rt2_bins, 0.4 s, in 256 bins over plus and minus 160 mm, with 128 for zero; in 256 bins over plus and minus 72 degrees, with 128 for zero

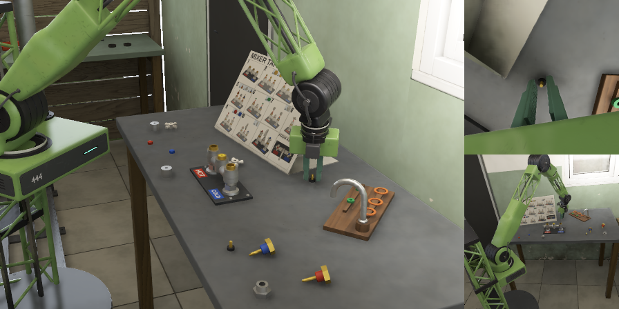R 814 221 5, -5 19 -98, 96 27 0, 18. Base. Camera 1212 -977 616, -42 81 -40, 89 46 0

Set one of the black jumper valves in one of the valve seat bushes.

0 128 128 128 128 128 128 255 128 128 128
